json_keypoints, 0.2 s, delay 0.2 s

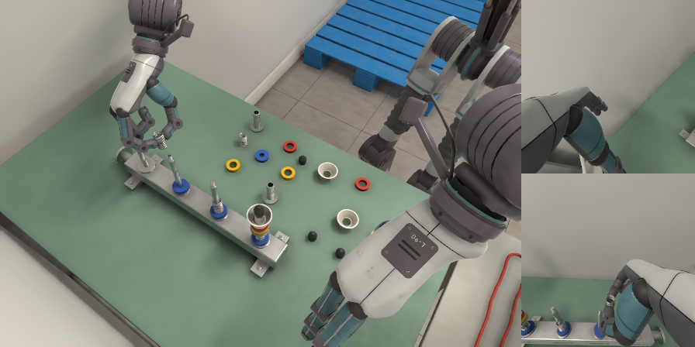R 759 -219 204, 0 47 -89, 100 0 1, 6, tips 24 39 133, 27 74 135, 9 56 79. L 729 241 323, 0 0 -100, -100 0 0, 119, tips 21 13 152, 30 -130 154, 6 -130 154. Base. Camera 900 271 794, -35 -43 -83, -77 64 -2
{"right": {"points": [758.0, -274.8, 310.0, 745.6, -219.0, 203.7, 771.4, -218.9, 203.8], "thumb": [24.3, 38.8, 132.8], "index": [26.7, 73.8, 135.3], "middle": [8.6, 56.1, 78.8]}, "left": {"points": [729.3, 241.4, 443.0, 659.8, 241.5, 323.0, 798.8, 241.5, 323.0], "thumb": [21.3, 13.5, 151.9], "index": [30.0, -129.6, 153.6], "middle": [5.8, -130.1, 154.5]}, "base": [0.0, 0.0, 0.000]}

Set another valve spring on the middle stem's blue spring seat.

{"right": {"points": [758.1, -254.2, 295.3, 748.7, -198.5, 189.0, 768.7, -198.5, 189.1], "thumb": [25.2, 45.1, 130.7], "index": [27.7, 67.4, 132.8], "middle": [8.7, 56.2, 78.8]}, "left": {"points": [729.5, 241.9, 442.6, 659.9, 242.0, 322.6, 798.9, 241.9, 322.6]}, "base": [-0.1, -0.1, 0.000]}
